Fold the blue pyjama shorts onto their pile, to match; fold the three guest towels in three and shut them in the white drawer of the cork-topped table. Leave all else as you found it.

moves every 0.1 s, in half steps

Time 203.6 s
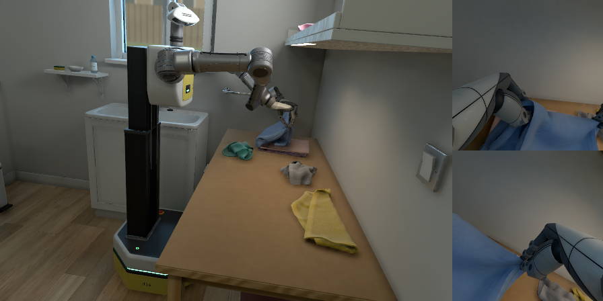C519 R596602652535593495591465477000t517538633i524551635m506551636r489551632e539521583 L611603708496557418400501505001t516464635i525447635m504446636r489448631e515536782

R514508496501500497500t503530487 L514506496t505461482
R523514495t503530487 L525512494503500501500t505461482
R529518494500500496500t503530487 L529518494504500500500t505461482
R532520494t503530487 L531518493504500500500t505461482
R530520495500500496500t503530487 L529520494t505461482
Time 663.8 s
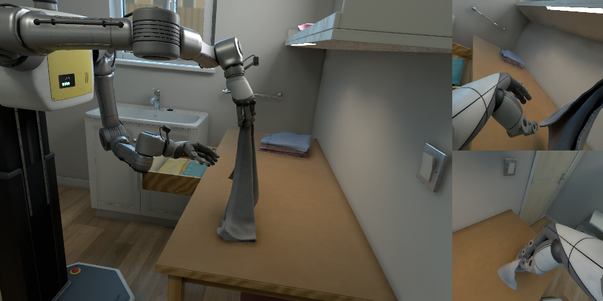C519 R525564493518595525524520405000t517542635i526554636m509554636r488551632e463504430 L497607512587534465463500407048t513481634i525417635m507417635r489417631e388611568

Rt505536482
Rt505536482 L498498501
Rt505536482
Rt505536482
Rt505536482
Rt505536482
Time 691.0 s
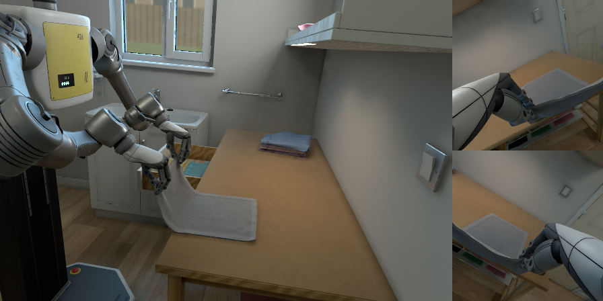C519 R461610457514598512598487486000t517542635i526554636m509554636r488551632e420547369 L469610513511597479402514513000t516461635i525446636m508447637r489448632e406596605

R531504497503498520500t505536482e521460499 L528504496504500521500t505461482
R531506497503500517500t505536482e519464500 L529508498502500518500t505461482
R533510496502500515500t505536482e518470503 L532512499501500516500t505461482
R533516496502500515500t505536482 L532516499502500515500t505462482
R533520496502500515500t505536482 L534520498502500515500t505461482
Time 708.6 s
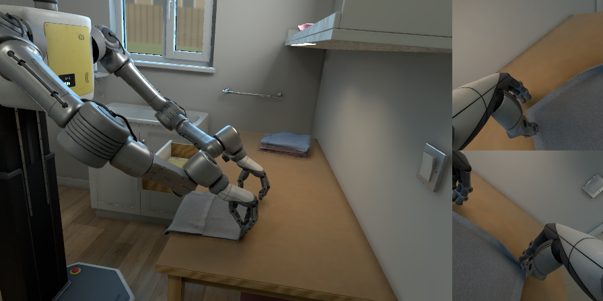C519 R528635452518598498598482490000t517540633i525550634m504549634r488551631e441552394 L537637508500600500401500510053t513484634i525414636m507415636r488414631e448583573

Rt503528487
Rt503528487
Rt503528487
Rt503528487 L497506502
Rt503528487 L497516502
Rt503528487 L494522501
Rt503528487 L496522500498500501500
Rt503528487 L496522500
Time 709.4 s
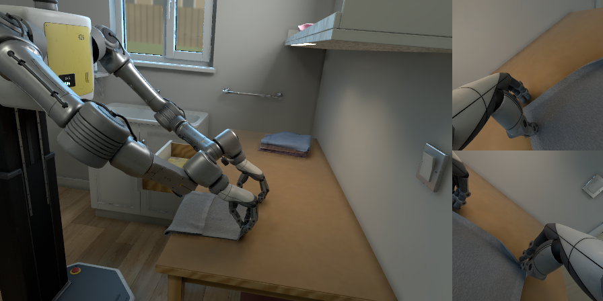C519 R528635452518598498598482490000t517540633i525550634m504549634r488551631e441552394 L537641509500600500401500510053t513484634i525414636m507415636r488414631e447584573

Rt503528487 L494520501
Rt503528487 L494516501
R498500501t503528487 L494512501
Rt503528487 Lm499500500
Rt503528487 L496510500500498500500
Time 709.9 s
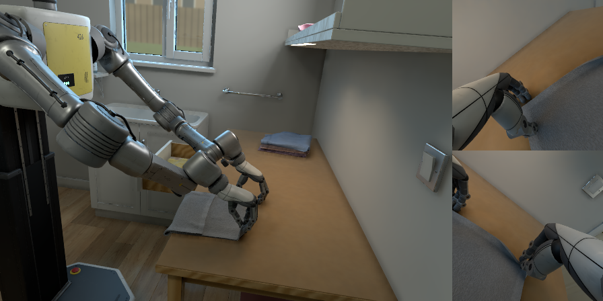C519 R528635452518598498598482490000t517540633i525550634m504549634r488551631e441552394 L537642509500600500401500511053t513484634i525415636m507414635r488414631e446584572

Rt503528487 Lm499501500
Rt503528487 Lt500501501
Rt503528487 Lt500500501i500502500m500502500r500501500
Rt503528487 L496508500t501496501i500505500m500505500r500505500
Rt503528487 L496506500t501496500m501505500
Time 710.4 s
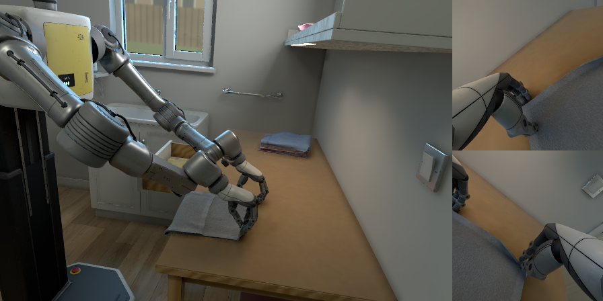C519 R528635452518598498598482490000t517540633i525550634m504549634r488551631e441552394 L536642509499600500401499510049t513483634i525417636m506418635r488417631e447584572

Rt503528487 L496504500t501496500i500506500m500505500r500505500
Rt503528487 Lt501495500i500506500m500505500r500505500
Rt503528487 Li500506500m500505500r500505500
Rt503528487 L497502499t501495500i500506500m500505500r500505500
Rt503528487 Lt501494500i500507500m500505500r500505500
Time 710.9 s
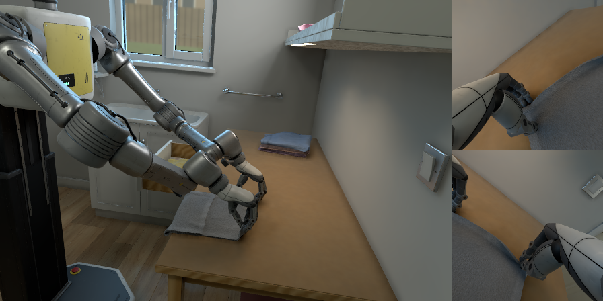C519 R528635452518598498598482490000t517540633i525550634m504549634r488551631e441552394 L536642509499600500401499510039t513482635i525427636m506426635r489425631e446584572

Rt503528487 Lt501493500i500507500m500505500r500505500
Rt503528487 Lt501492500i500507500m500505500r500505500
Rt503528487 Lt501497500i500507500m500505500r500505500
Rt503528487 Li500507499m500505500r500505500
Rt503528487 Li500507499m500505500r500505500
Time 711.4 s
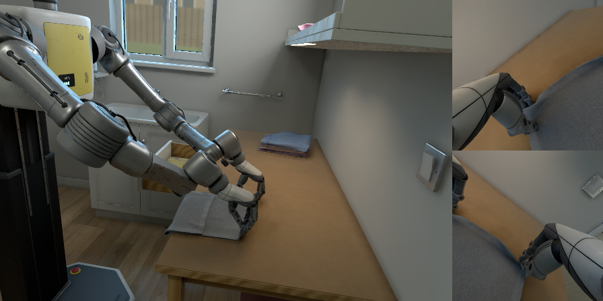C519 R528635452518598498598482490000t517540633i525550634m504549634r488551631e441552394 L536642509499600500401499510029t513481635i525438635m506434636r489433631e446584572

Rt503528487 Li500506500m500505500r500505500
Rt503528487 Lt501497499i500505500m500505500r500505500
Rt503528487 Li500505500m500505500r500505500
Rt503528487 Li500506499m500506499r500505500
Rt503528487 Li500505499m500506500r500505500
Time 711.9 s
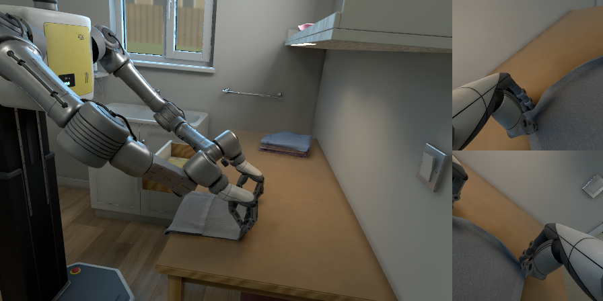C519 R528635452518598498598482490000t517540633i525550634m504549634r488551631e441552394 L536642509499600500401499510021t513482634i525447635m506442635r489441631e446585572

Rt503528487 Lm500505500r500505500
Rt503528487 Lm500505500r500505500
Rt503528487 L497504499t501489499i499501499m500501499r500505500
Rt503528487 Lt503475496i497508497m500504498
Rt503528487 Lt504463491i496514494m499507496
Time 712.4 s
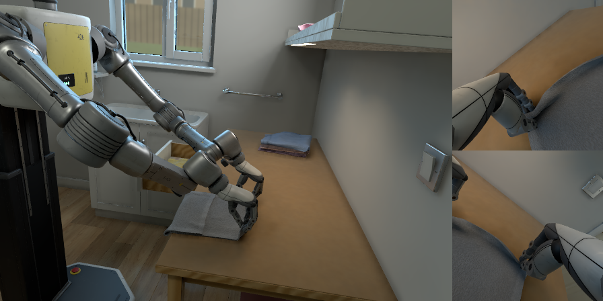C519 R528634452518598498598482490000t517540633i525550634m504549634r488551631e441552394 L536642509499600500401499510005t515472634i523453633m506449634r489448632e446585572

Rt503528487 Lt504461487i496516492m499509495
Rt503528487 L501502502t504467488i496514492m499509496
Rt503528487 Lt503467488
Rt503528487 Lt503468488
Rt503528487 L498502501t504468488
Rt503528487 L498504501t503468488i495514493
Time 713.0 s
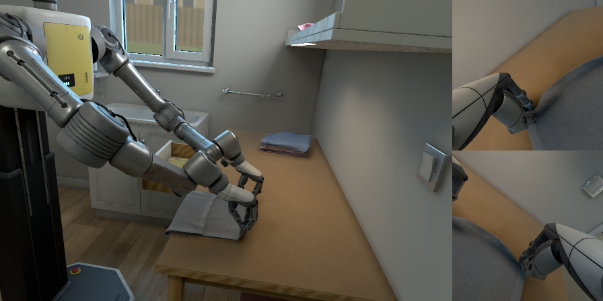C519 R528635452518598498598482490000t517540633i525550634m504549634r488551631e441552394 L536642509499600500400499510000t516468633i525452634m503452633r488450631e446585572

Rt503528487 Lt503468488
Rt503528487 Lt504468487i495515492
Rt503528487 Lt504467487
Rt503528487 L498502501t504467487
Rt503528487 Lt504467487
Rt503528487 Lt504468487
Rt503528487 L501504502t504468487
Rt503528487 Lt504468487
Rt503528487 Lt504468487
Rt503528487 Lt504468487
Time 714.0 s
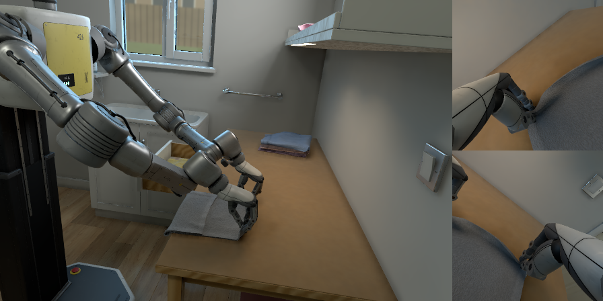C519 R528635452518598498598482490000t517540633i525550634m504549634r488551631e441552394 L536642509499600500400499510000t516468633i524451634m503451634r488450631e446585572

Rt503528487 Lt504468487
Rt503528487 L498502501t504468487
Rt503528487 Lt504468487
Rt503528487 Lt504468487
Rt503528487 Lt504468487
Rt503528487 Lt504468487
Rt503528487 Lt504468487
Rt503528487 Lt504468487
Rt503528487 Lt504468487
R498496501t503528487 L497496502500500496500t504468487
R497494499t503528487 L492488503499500491500t504468487
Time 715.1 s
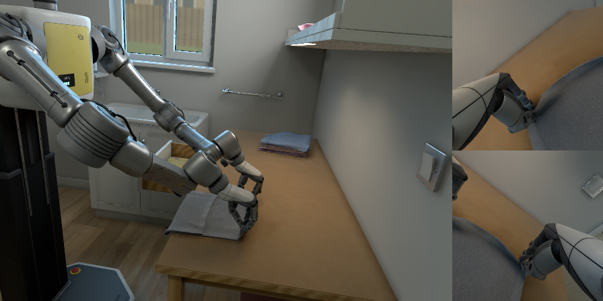C519 R528635452518598498598482490000t517540633i525550634m504549634r488551631e441552394 L536642509500600500401500510000t516467633i524451634m503451634r488450631e446585573

R496488500500500496500t503528487 L485476502498500485500t503468487
R491484501t503528487 L480468503497500480500t503468487
R488482503499498494500t503528487 L476466503498500478500t503468487
R488482500499498491500t503528487 L476468503500500477500t503468487
R487484501500500488500t503528487 L476472503499500479500t503468487
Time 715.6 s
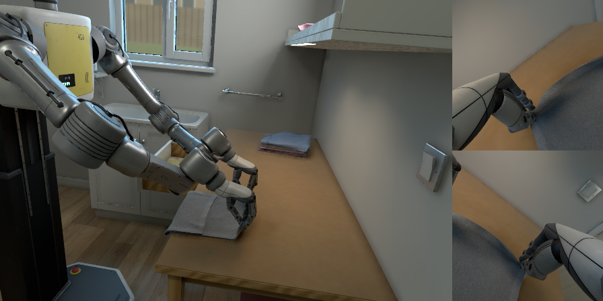C519 R526631452522597498597477491000t517540633i525550634m504549634r488551631e439552392 L532635509517599498402517510000t516467633i524451634m503451634r488450631e439589578

R486484500498500485500t503528487 L478474502499500479500t503469487
R485482502498500482500t503528487 L479476504498500478500t503469487
R483480503498500482500t503528487 L476478503498498478500t503469487
R480478503498500482500t503528487e487510491 L476480503498498478500t503469487
R479480501498500482500t503528487e487510491 L476482503498498478500t503469487
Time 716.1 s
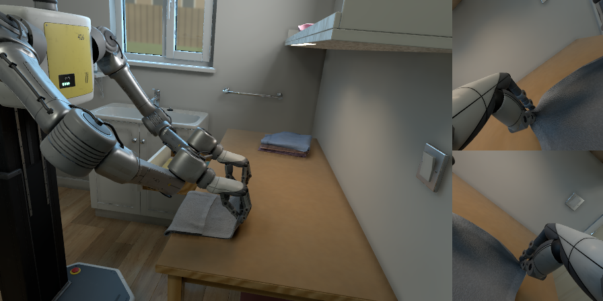C519 R523626453536593496593464491000t517541633i525550634m504549634r488551631e435555389 L528629510535594497407535509000t516466633i524450634m503451634r488450631e430594582

R479482501497500480500t503528487e486512492 L476484503498500478500t503469487
R478482502497500480500t503528487 L476486503498500478500t503469487
R476484503498500482500t503528487 L474486504497498480500t503469487e473512510
R472486504500500481500t503528487 L472488504498498482500t503469487e473512510
R468486506500500481500t503528487 L469488503498498482500t503469487e472512508
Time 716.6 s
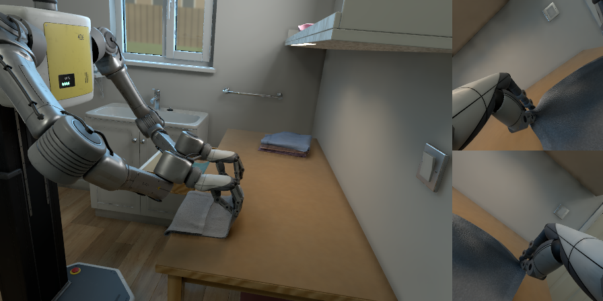C519 R518622453551586495586449491000t517541633i525550634m504549635r488551631e431558386 L522625510551586496414551507000t516466633i524450634m503451634r488450631e422598585

R463486504497500480500t503528487 L464490503498498482500t503470487
R460486504497500480500t503528487 L464490503498498482500t503470488
R457488503497500480500t503528487 L463490504498498482500t503470488
R455490504499500479500t503527487e482518497 L463494504499498484500t503470488
R454494505500500481500t503527487e483518499 L462496503499498484500t503470488
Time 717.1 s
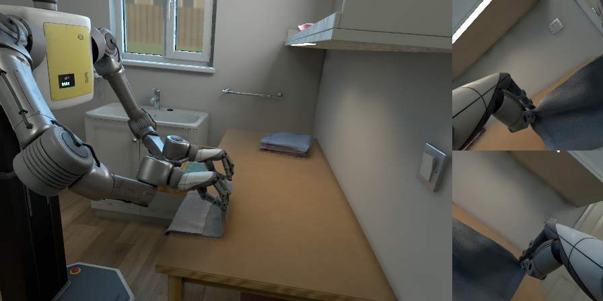C519 R509618454565576494576435492000t517541633i525551635m504549635r488551631e425564384 L514622511563577496423564505000t516465633i524449635m503451634r488449631e413601587

R457496506498500482500t503527487e484520501 L464498503499498484500t503470488
R458500505497500483500t503527487e482522502 L464500503498498485500t503470488
R458504505498500485500t503527487e483522503 L467502504499498487500t503470488
R460508504499500487500t503527487 L467506504500496488500t503470488
R461512506499500487500t503527487 L467510504500496488500t503470488
